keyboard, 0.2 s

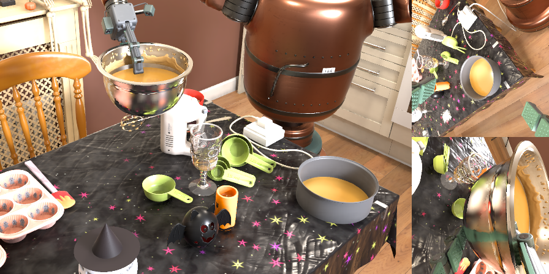R -149 569 1253, 33 67 -67, 27 -74 -61, 53. L 625 528 1155, -63 77 11, 75 64 -14, 138. Camera 857, 3 51 86, 100 -6 0

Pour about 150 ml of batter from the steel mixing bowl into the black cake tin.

R> a45 f9 w5 k1 e4 l1 x10
